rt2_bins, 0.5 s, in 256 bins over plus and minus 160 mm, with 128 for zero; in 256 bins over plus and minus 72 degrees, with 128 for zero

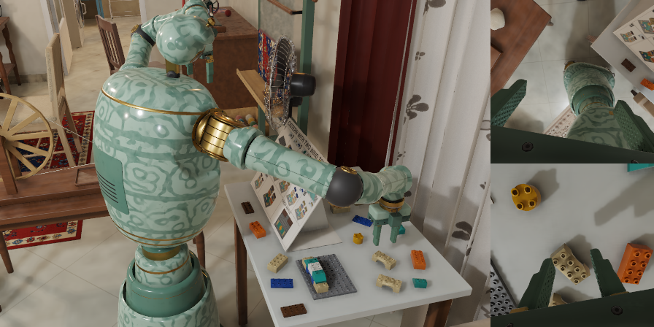R 494 -502 63, -2 -1 -100, 89 -46 -1, 45. L 352 220 429, 0 1 -100, 1 -100 -1, 110. Base. Camera -516 -1066 932, 56 67 -49, 76 -64 -1

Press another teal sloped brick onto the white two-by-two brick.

0 128 128 128 128 128 128 150 128 128 128 128 128 128 0 162 112 128
